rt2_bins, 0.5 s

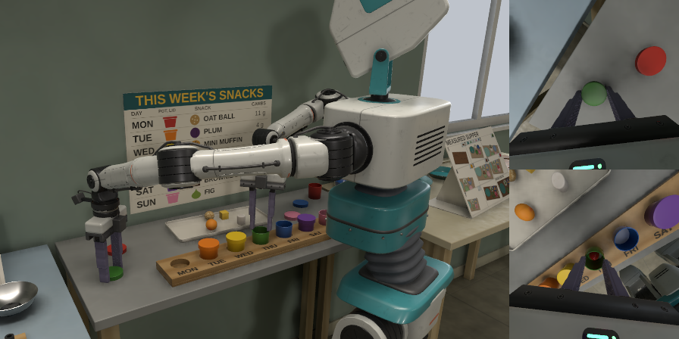R 368 79 76, -6 10 -99, -87 -50 0, 41. L 550 473 14, 0 0 -100, 50 -87 0, 58. Base. Camera -425 1019 633, 63 -72 -30, -75 -66 2

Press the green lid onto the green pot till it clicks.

0 131 116 136 128 128 129 174 123 118 156 128 129 126 159 128 128 128
